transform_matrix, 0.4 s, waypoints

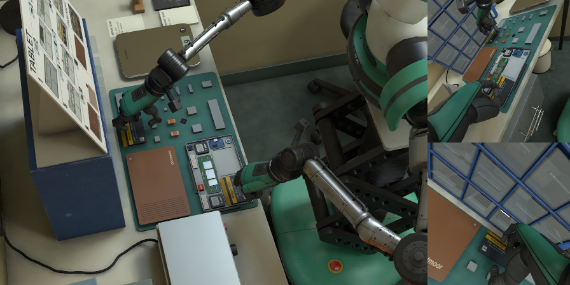R 626 -95 27, 0 0 -100, 100 9 0, 34, tips 15 13 110, 15 81 111, 6 43 74, -10 40 66, -21 39 60. L 358 152 47, -13 6 -99, -89 43 15, 0, tips 32 -78 94, 29 -109 121, 5 -41 64, -10 -38 59, -22 -37 55. Base. Camera 604 914 1370, -10 -57 -82, -99 15 1
right matrix: -0.093 0.996 -0.003 0.626 0.996 0.093 0.004 -0.095 0.004 -0.002 -1.000 0.027; gripper: 0.034; thumb: 0.015 0.013 0.110; index: 0.015 0.081 0.111; middle: 0.006 0.043 0.074; ring: -0.010 0.040 0.066; little: -0.021 0.039 0.060
left matrix: -0.431 -0.893 -0.131 0.358 -0.902 0.426 0.064 0.152 -0.001 0.146 -0.989 0.047; gripper: 0.000; thumb: 0.032 -0.078 0.094; index: 0.029 -0.109 0.121; middle: 0.005 -0.041 0.064; ring: -0.010 -0.038 0.059; little: -0.022 -0.037 0.055
base: 0.000 0.000 0.000

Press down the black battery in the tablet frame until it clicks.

right matrix: -0.093 0.996 -0.005 0.625 0.996 0.093 0.004 -0.094 0.004 -0.004 -1.000 0.019; middle: 0.006 0.044 0.073; ring: -0.010 0.040 0.065
left matrix: -0.431 -0.893 -0.131 0.358 -0.902 0.426 0.064 0.153 -0.002 0.146 -0.989 0.034; ring: -0.010 -0.037 0.059; little: -0.021 -0.037 0.055
